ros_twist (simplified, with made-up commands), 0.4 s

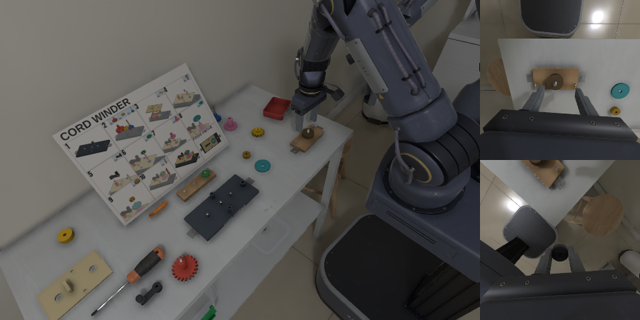R 333 -88 122, 0 0 -100, 79 -61 0, 31. L 428 102 82, 0 0 -100, 0 100 0, 61. Base. Camera 5 697 696, 55 -40 -74, -66 -75 -8

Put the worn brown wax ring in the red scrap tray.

right_twist: {linear: {x: -0.001, y: -0.001, z: -0.001}, angular: {x: 0.00, y: 0.00, z: 0.00}}
right_gripper: {position: 0.001}
left_twist: {linear: {x: -0.003, y: -0.021, z: -0.014}, angular: {x: 0.00, y: 0.00, z: 0.00}}
left_gripper: {position: 0.061}
cmd_vel: {linear: {x: 0.000, y: 0.000}, angular: {z: 0.000}}
